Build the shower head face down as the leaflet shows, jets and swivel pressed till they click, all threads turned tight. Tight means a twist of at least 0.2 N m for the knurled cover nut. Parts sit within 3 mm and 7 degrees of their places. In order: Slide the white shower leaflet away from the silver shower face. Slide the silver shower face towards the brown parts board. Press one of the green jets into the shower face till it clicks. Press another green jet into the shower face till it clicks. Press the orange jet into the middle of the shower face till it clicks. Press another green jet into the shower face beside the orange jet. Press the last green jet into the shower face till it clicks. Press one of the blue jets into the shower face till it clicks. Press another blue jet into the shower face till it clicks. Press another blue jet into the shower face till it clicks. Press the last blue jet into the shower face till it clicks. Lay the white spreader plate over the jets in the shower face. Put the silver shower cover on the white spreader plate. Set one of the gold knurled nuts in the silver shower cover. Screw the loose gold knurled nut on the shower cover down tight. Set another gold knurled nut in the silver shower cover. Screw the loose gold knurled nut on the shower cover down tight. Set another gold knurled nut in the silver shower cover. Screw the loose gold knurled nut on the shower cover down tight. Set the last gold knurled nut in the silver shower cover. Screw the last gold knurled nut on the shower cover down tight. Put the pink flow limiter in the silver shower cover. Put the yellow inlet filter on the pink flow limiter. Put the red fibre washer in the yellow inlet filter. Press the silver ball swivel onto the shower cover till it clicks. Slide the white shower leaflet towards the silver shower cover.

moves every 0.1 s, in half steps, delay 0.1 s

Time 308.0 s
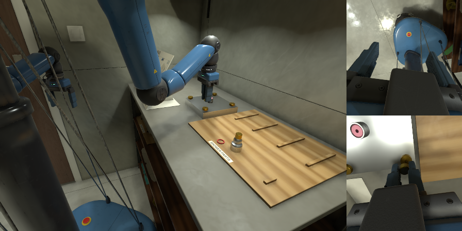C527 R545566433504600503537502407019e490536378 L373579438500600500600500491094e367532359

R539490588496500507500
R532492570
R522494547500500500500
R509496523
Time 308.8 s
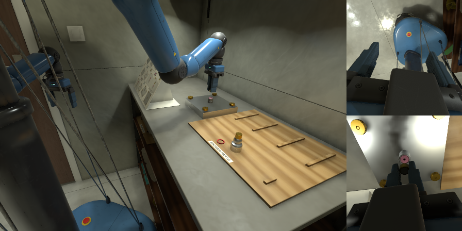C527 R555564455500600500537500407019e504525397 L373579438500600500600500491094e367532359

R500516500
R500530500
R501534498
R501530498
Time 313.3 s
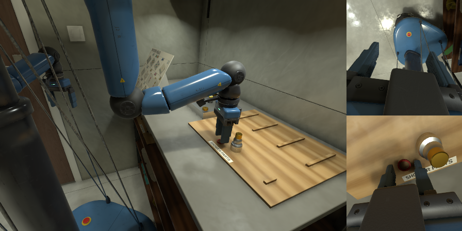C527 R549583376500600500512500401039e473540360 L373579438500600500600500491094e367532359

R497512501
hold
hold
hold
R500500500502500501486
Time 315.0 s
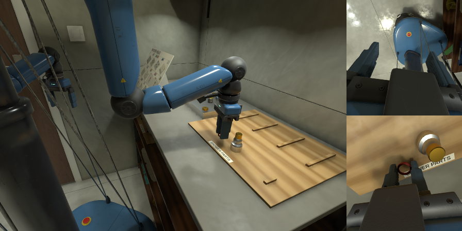C527 R549577377501600500512500401027e473540360 L373579438500600500600500491094e367532359

R509448572503494488500
R508468592504492493500
R509484602504490498500
R508494604502490501500
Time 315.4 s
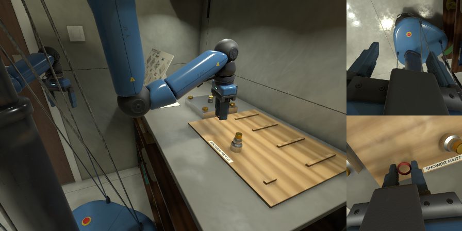C527 R551567394508600503517502402027e477540362 L373579438500600500600500491094e367532359

R508498604502490501500
R508498604501490503500
R505498605500490504500
R505496605498490506500
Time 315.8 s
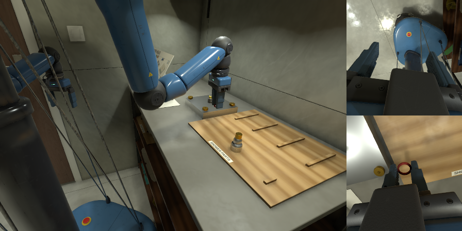C527 R552567420506600503526502403027e489537373 L373579438500600500600500491094e367532359

R506496603497490508500
R507496601495490508500
R507498601497490505500
R506496596499490502500
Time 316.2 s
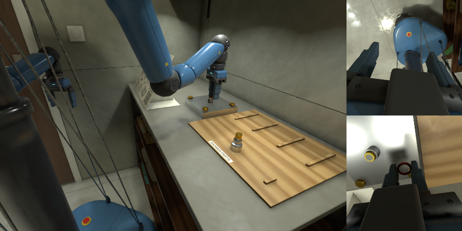C527 R554566440501600500532500405027e498532385 L373579438500600500600500491094e367532359

R504496576500492500500
R503496552502494501500
R501498524
hold
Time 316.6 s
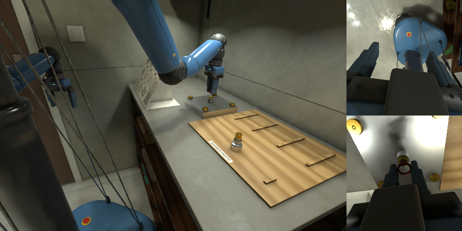C527 R554565455500600500537500407027e504525397 L373579438500600500600500491094e367532359

hold
R501500498
hold
R500506500
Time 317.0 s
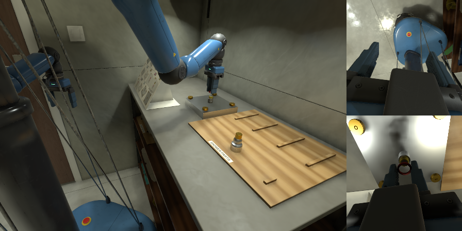C527 R555565455500600500537500407027e503525396 L373579438500600500600500491094e367532359

R500514500
R499518497
R499518497
R501518498
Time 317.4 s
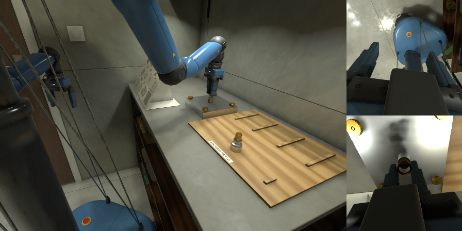C527 R554569455500600500537500407027e503526396 L373579438500600500600500491094e367532359

R500516500
R500514500
R500514500
R500512500
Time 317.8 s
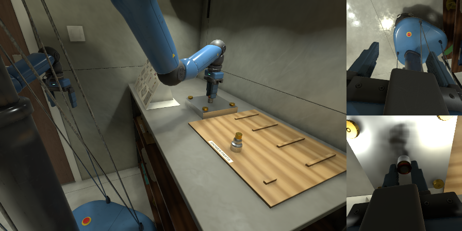C527 R555572455500600500537500407027e503526395 L373579438500600500600500491094e367532359

hold
hold
R498500499498500499510
R498500499498500499509
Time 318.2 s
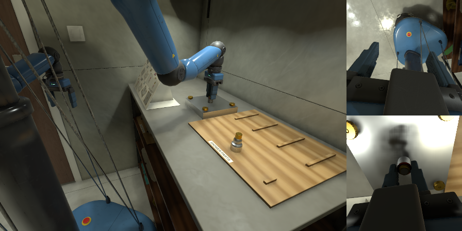C527 R555573455500600500537500407027e503526395 L373579438500600500600500491094e367532359

R500500500500500500500
hold
hold
hold
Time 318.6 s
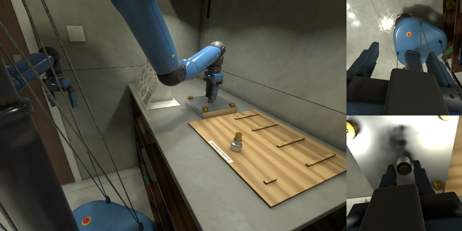C527 R555573455500600500537500407036e502526395 L373579438500600500600500491094e367532359

R500496500
R500480500
R500464493500500500516
R502470466
R504482434
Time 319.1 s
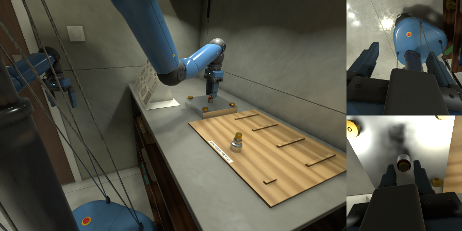C527 R555568453500600500537500407036e502527394 L373579438500600500600500491094e367532359

R503492412
R506496404501500498500
R507496403503500495500
R507496403504500493500
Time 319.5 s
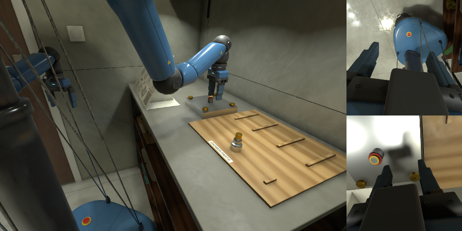C527 R556566434501600501537501407052e497533381 L373579438500600500600500491094e367532359

R506498404504500493500
R506498404503500492500
R507496403500500493500
R508496401499500494500
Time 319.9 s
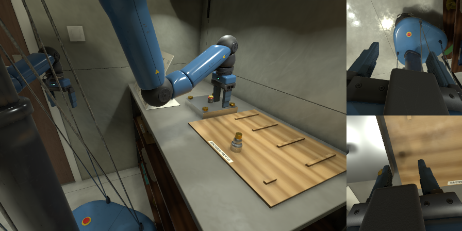C527 R557566412507600505537502407052e489537370 L373579438500600500600500491094e367532359

R507496403499500494500
R507496403499500494500
R508498401498502496500
R506498400496502495500
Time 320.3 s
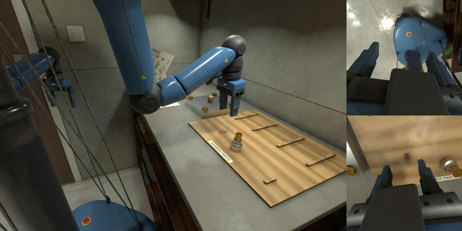C527 R559565393511599505538500407052e484539364 L373579438500600500600500491094e367532359

R506496404495500497500
R507496410494500498500
R505498428
R502500452
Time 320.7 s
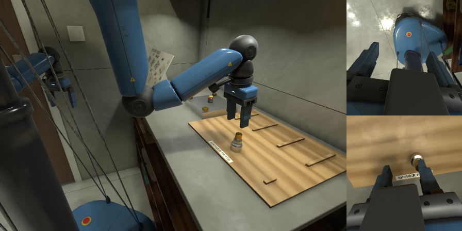C527 R560564372513599502537497407052e480539361 L373579438500600500600500491094e367532359

R502500478
R502500494
hold
hold
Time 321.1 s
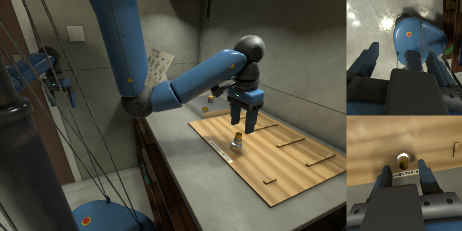C527 R560564365513599501537496407052e480539360 L373579438500600500600500491094e367532359

R500514500498500503500
R497532501498500506500
R497550501500500512500
R496564500500500514500
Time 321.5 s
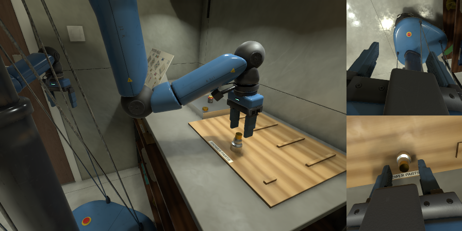C527 R560571365508600500537498407052e480539360 L373579438500600500600500491094e367532359

R496560500499500513500
R496548500498500511500
R499532502
R500520500
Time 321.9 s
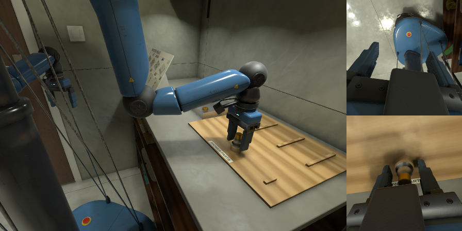C527 R559582365500600500537500407052e481539360 L373579438500600500600500491094e367532359

R500510500
hold
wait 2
R498498499500500500460
R498498499500500500460
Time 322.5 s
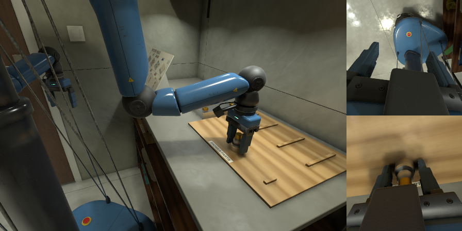C527 R559583365500600500537500407052e481539360 L373579438500600500600500491094e367532359

R500500500500500500460
R500500500500500500460
R500500500500500500490
R500500500500500500490
R500494500500500500490
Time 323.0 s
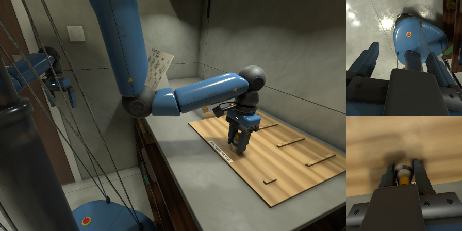C527 R559583365500600500537500407037e481539360 L373579438500600500600500491094e367532359

R500482500
R500470500
R502462501501500498500
R503452511503500492500
